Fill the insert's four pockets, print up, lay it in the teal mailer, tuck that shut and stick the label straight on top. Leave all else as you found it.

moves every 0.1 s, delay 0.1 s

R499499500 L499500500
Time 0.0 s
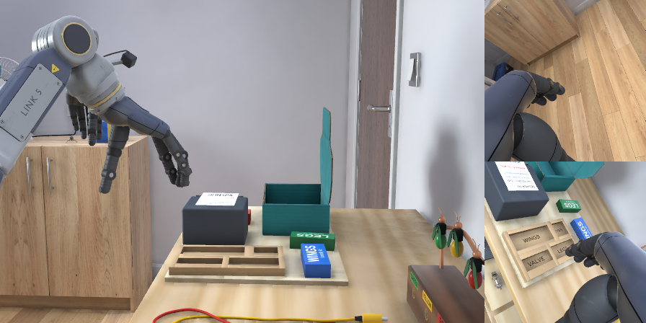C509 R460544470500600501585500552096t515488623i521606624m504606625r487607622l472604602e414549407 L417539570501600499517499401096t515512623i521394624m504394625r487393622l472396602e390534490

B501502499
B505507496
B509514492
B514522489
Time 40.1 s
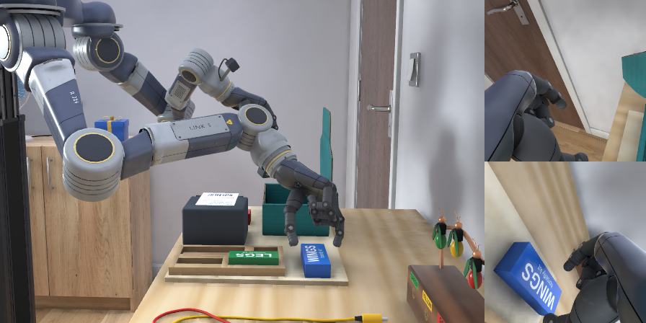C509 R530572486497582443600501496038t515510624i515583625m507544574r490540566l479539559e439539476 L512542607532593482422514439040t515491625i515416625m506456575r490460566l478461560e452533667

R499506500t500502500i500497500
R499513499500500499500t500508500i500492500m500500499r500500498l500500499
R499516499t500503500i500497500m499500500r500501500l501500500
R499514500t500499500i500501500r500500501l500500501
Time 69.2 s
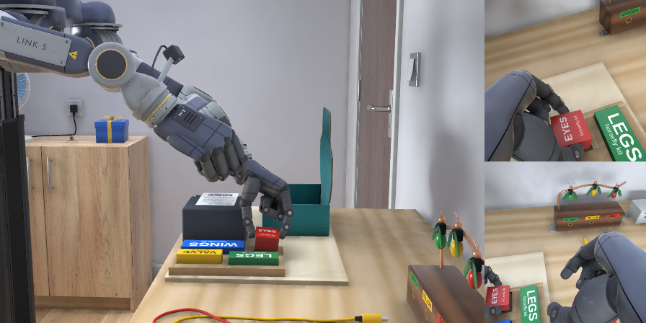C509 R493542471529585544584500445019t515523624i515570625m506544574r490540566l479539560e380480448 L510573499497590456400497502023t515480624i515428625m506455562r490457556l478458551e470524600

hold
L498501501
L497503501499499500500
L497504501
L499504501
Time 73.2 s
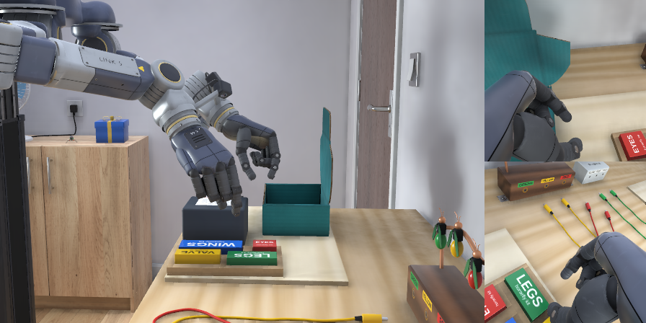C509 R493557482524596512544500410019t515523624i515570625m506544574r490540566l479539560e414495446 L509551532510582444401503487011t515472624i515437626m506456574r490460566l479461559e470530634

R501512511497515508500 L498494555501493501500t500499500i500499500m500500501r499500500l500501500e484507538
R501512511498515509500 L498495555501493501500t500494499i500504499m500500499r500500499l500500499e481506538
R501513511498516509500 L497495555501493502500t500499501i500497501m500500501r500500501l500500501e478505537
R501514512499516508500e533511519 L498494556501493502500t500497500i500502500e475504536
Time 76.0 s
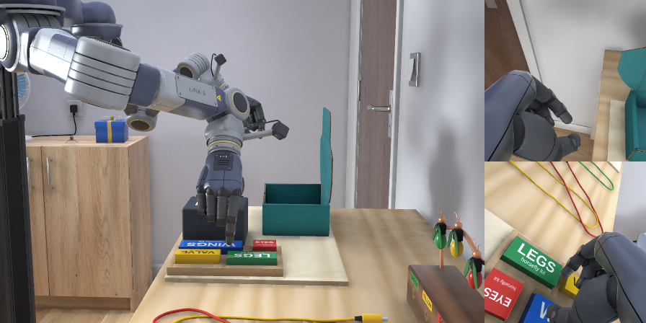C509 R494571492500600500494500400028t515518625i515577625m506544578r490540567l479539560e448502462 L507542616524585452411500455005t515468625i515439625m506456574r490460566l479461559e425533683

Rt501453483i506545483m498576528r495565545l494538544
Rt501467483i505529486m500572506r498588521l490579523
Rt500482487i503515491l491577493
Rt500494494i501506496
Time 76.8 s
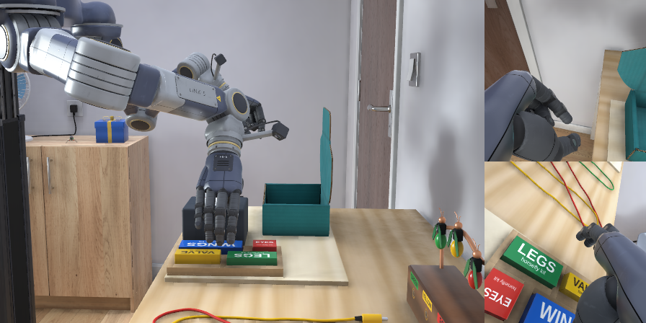C509 R494572492500600500494500400096t515466609i521628609m504628610r487629606l470623586e448503462 L507542616524585452411500455005t515468625i515439625m506456574r490460566l479461559e425533683

R498519499t500511507i500494504m500497501
R498517500t500499500i500500501m500498502
R499515500t500499500i500501500m500499501
R499514500t500494497i500503499m500500501e502504503
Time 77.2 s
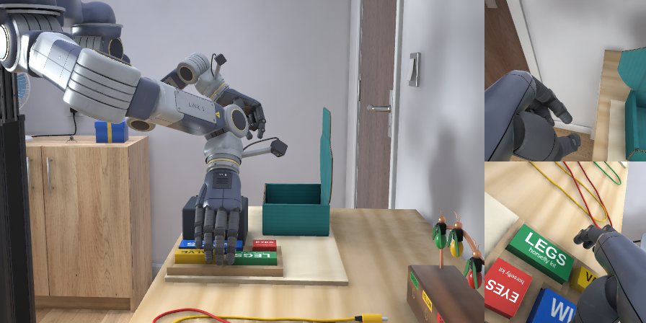C509 R493580492500600500495500400096t515471612i521624611m504627611r487627608l470622587e447507462 L507542616524585452411500455005t515468625i515439625m506456574r490460566l479461559e425533683

R499508500t500497498i500501499
hold
hold
Rt500503502i500496503m500496503r500496503l502496504
Rt500510507i500489509m500488509r500488509l502489510
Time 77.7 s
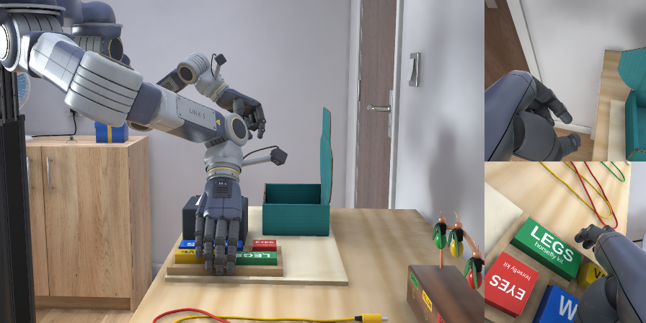C509 R494583492500600500495500400096t515467610i521626610m504627612r487627608l470622587e448508463 L507542616524585452411500455005t515468625i515439625m506456574r490460566l479461559e425533683

Rt500512508i500489509m500488509l502490510
Ri500487508m500488508r500489508l500491508
Ri500492504m500495503r500493504l500495504
R499500500t500497499i500496502m500499500r500493504l500495504
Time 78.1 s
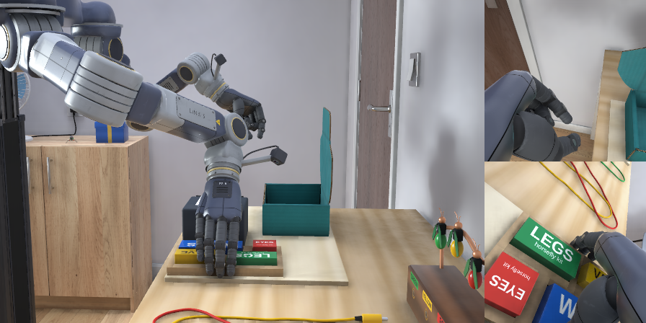C509 R494583492500600500495500400096t515477617i521615619m504615621r487615617l472611597e448508463 L507542616524585452411500455005t515468625i515439625m506456574r490460566l479461559e425533683

Rt500500499i500495502m500499499r500499500
Rt500507502i500493502m500497500r500499500
Rt500511504i500493502m500497500
Rt500510504i500491504m500493503r500498501l500498501
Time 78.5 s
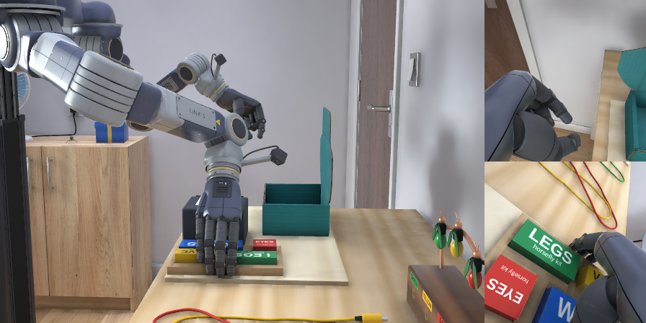C509 R494583492500600499495499400096t515478617i521612621m504612621r487612619l472606601e448508463 L507542616524585452411500455005t515468625i515439625m506456574r490460566l479461559e425533683

Rt500511504i500489505l500497502
Rt499510503m500492503r500497501
Rm500493502r500496501
R499500499501499500500 L499499499501501500500
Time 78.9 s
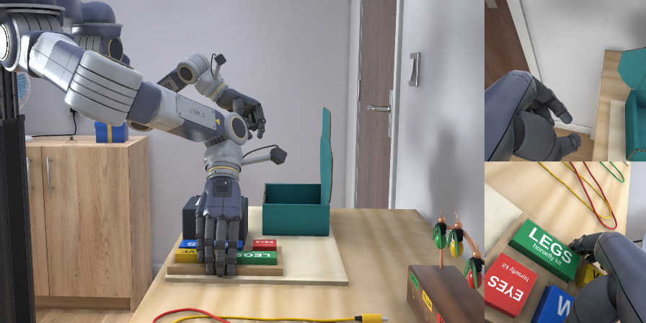C509 R493582492500600499496499400096t516481619i521613621m504612623r487611619l472603603e448508463 L507542616524585452411500455005t515468625i515439625m506456574r490460566l479461559e425533683

R500493498502496500500 L499499497504506501500
R502484497503492500500 L498499495506511503500
R505475497504488500500 L497499494507514503500
R507472499505485500500t497508502r501497501 L497499494508515503500
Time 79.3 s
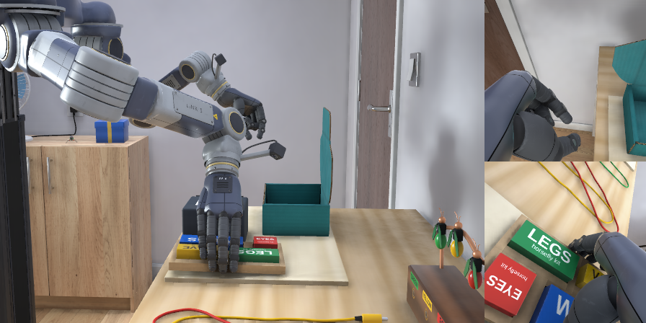C509 R494579491500600502502502400096t516481619i521612621m504611623r487611619l472603603e446505461 L507542615518587455407500463005t515468625i515439625m506456574r490460566l479461559e427530684

R508473501506483501500e491478490 L497499495509515502500
R509476503506483501500 L498499495509515501500
R510478505505483501500 L498499495509515501500e513481505
R510480508505483502500 L498499495509515501500
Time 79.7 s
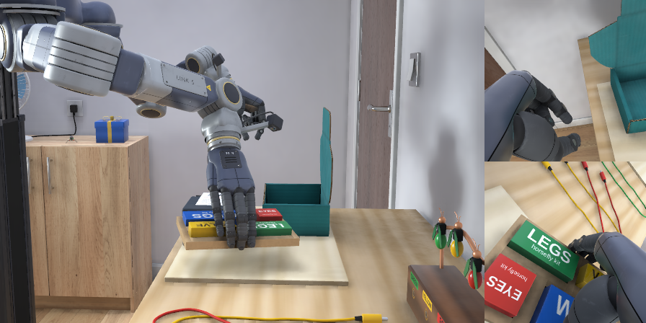C509 R498568492497599510526510404096t516481619i521612621m504611623r488611619l472603603e441497456 L506542613506593464401500485005t515468625i515439625m506456574r490460566l479461559e433523687

R510482510505483502500 L497499495509515500500
R510484512505483502500 L497499496509515499500
R509485515505483502500t496508501i499490503r500496502e502492501 L497499496509516499500
R510486518505483503500e506491503 L498499495509516499500
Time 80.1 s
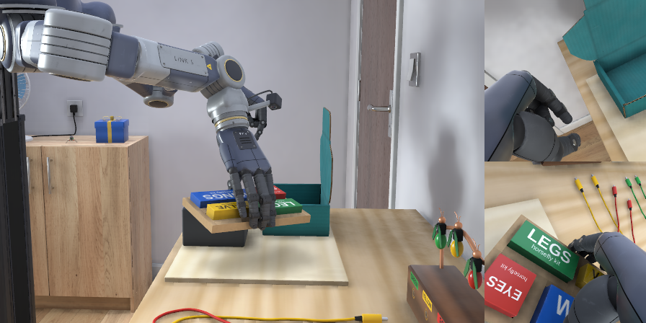C509 R503560496490598516550519416096t516481619i521612621m504611623r488611619l472603603e440492455 L505542611498598478400500509005t515468625i515439625m506456574r490460566l479461559e437516688

R510488520504483503500 L497500495509515498500
R510489522504483503500t498508502m501494501r501493502 L497500496508515497500
R510490525504483504500 L497499496508515497500
R509491527504483504500 L496500496508515497500
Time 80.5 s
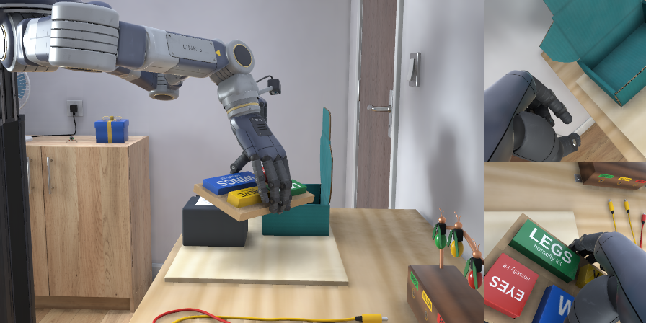C509 R507555505481596518570527433096t515481619i521612621m504611623r487611620l472603603e443490457 L504543609498600492405500533005t515468625i515439625m506456574r490460566l479461559e441511688

R509493531503483504500e519498515 L496500496508515496500e506489500
R509495534503484504500e523497518 L496499496508515495500
R509496538503484504500 L496499496507515495500
R509497541502484504500 L496500496507515495500
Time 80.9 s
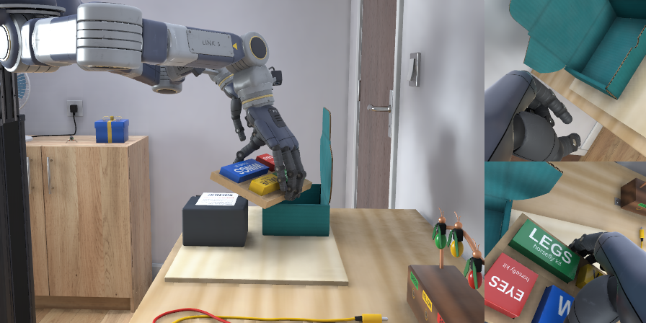C509 R511552519469594517582535455096t515480619i521612621m505611623r488610620l472603603e452489463 L503543608503600505416500554005t515468625i515439625m506456574r490460566l479461559e443507688

R509500543502485504500 L496500496507515494500
R508502543502486504500e525502531 L496500496507516493500
R507504543501487503500 L496500496506515493500
R506505543501489503500 L495500496505515493500
